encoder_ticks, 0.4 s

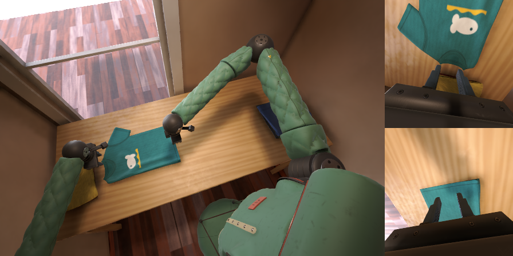R joints 103 36 -111 124 -98 77 27, 630 -72 146, 15 -8 -99, -87 46 -16, 39. L joints 82 53 -84 103 81 -81 -68, 816 279 147, 14 -8 -99, -87 46 -16, 38. Torso joints 660. Base. Camera 284 154 1001, 33 -34 -88, -72 -69 0
3220,2458,786,3462,933,2926,2351,39,2979,2648,1087,3217,2970,1126,1275,38,660,0,0,2048

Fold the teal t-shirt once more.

3211,2498,803,3380,1029,2912,2212,39,3006,2555,1072,3091,3014,1051,1240,38,659,0,0,2048
